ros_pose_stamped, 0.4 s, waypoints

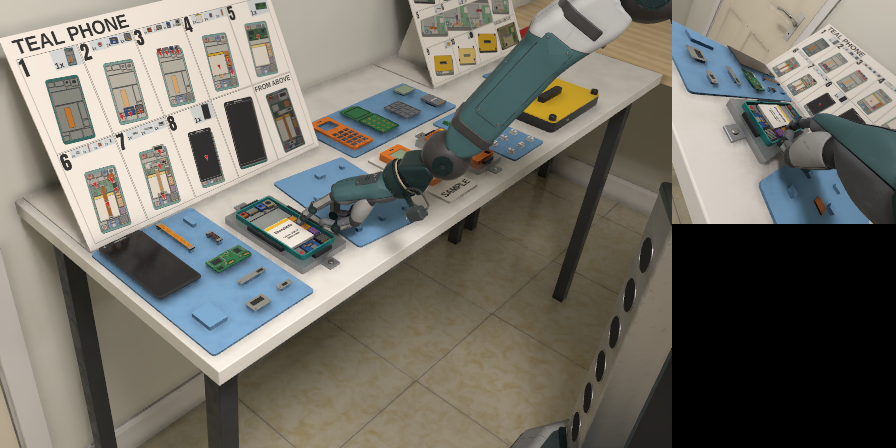R -3 -648 805, -2 -19 -98, -12 -97 19, 0, tips 33 78 94, 29 118 118, 5 41 64. Base. Camera 948 -515 1507, -81 -12 -58, -19 98 7
pose: {position: {x: -0.0027, y: -0.6479, z: 0.8049}, orientation: {x: 0.994, y: -0.063, z: -0.003, w: 0.093}}
gripper: {position: 0.0000}
thumb: {thumb_x: 0.0325, thumb_y: 0.0782, thumb_z: 0.0944}
index: {index_x: 0.0288, index_y: 0.1175, index_z: 0.1179}
middle: {middle_x: 0.0050, middle_y: 0.0405, middle_z: 0.0642}
base: {forward: 0.0000, left: 0.0000, turn_left: 0.000}

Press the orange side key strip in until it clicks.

pose: {position: {x: -0.0059, y: -0.6510, z: 0.8069}, orientation: {x: 0.996, y: -0.065, z: -0.003, w: 0.061}}
thumb: {thumb_x: 0.0334, thumb_y: 0.0779, thumb_z: 0.0951}
index: {index_x: 0.0287, index_y: 0.1024, index_z: 0.1243}
middle: {middle_x: 0.0050, middle_y: 0.0402, middle_z: 0.0644}
base: {forward: -0.0001, left: 0.0000, turn_left: -0.001}
